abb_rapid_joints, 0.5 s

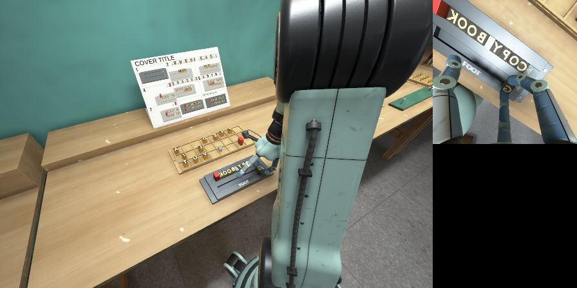R joints 65 6 129 29 47 22, 174 -285 47, 17 12 -98, -31 -94 -17, 68, tips 0 -87 145, 13 7 146, -21 10 149. Torso joints 204. Base. Camera 28 145 577, 45 -57 -69, -78 -62 0
MoveAbsJ [65.4,5.6,129.2,29.3,47.3,22.4], vmax, fine, tool0;
g_MoveTo 67.6;
Set_thumb [0.0,-87.5,144.7];
Set_index [12.7,7.4,145.6];
Set_middle [-20.8,10.4,149.1];
Set_torso [204.2];
Set_base [0.0,0.0,0.0];

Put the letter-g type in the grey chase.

MoveAbsJ [59.9,11.1,121.3,17.0,54.2,38.1], vmax, fine, tool0;
g_MoveTo 52.1;
Set_thumb [0.0,-87.7,144.6];
Set_index [7.9,7.0,143.7];
Set_middle [-17.1,10.1,147.6];
